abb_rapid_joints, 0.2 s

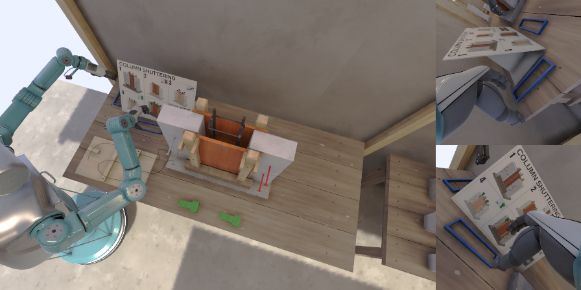R joints 83 7 -49 88 30 -86 21, 675 -3 135, 15 -7 -99, 85 51 10, 75, tips 15 2 125, 21 91 126, 4 92 125. L joints 78 43 -30 72 71 -75 -54, 714 360 114, 29 18 -94, -53 85 0, 72, tips 15 -3 124, 21 -90 126, 4 -90 126. Torso joints 95. Base. Camera 529 -634 1203, 27 23 -93, 69 -73 2
T_ROB_R: MoveAbsJ [83.1,7.1,-48.6,87.9,30.3,-86.0,20.7], vmax, fine, tool0;
T_ROB_R: g_MoveTo 74.7;
T_ROB_R: Set_thumb [14.9,1.9,124.6];
T_ROB_R: Set_index [21.5,91.5,125.7];
T_ROB_R: Set_middle [4.4,91.6,125.4];
T_ROB_L: MoveAbsJ [78.0,43.5,-30.4,72.5,70.7,-75.3,-54.2], vmax, fine, tool0;
T_ROB_L: g_MoveTo 72.1;
T_ROB_L: Set_thumb [15.3,-3.3,124.3];
T_ROB_L: Set_index [21.0,-90.4,125.6];
T_ROB_L: Set_middle [4.1,-90.4,125.5];
Set_torso [95.5];
Set_base [0.0,0.0,0.0];

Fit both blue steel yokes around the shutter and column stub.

T_ROB_R: MoveAbsJ [80.3,3.1,-51.1,79.6,27.8,-81.2,21.2], vmax, fine, tool0;
T_ROB_R: g_MoveTo 74.4;
T_ROB_R: Set_index [21.4,91.3,125.5];
T_ROB_R: Set_middle [4.4,91.8,125.4];
T_ROB_L: MoveAbsJ [80.2,37.6,-32.1,60.8,73.3,-77.3,-60.8], vmax, fine, tool0;
T_ROB_L: Set_thumb [15.3,-3.8,124.3];
T_ROB_L: Set_index [20.9,-90.7,125.6];
T_ROB_L: Set_middle [4.2,-90.6,125.5];
Set_base [0.1,0.0,0.0];
